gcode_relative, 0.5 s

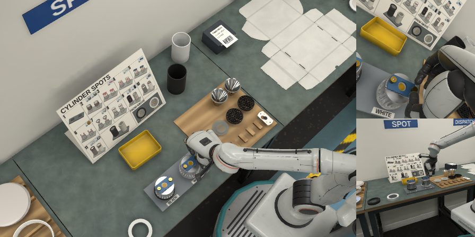R 483 162 90, -2 -1 -100, 96 -27 -1, 7, tips 25 46 154, 25 87 156, 9 61 105, -14 57 93, -31 56 84. Base. Camera 214 678 1566, 26 -36 -89, -76 -65 4

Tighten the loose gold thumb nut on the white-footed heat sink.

G91 G1 X0.9 Y0.0 Z-0.7 A0.3 B0.2 C26.8 S7.2
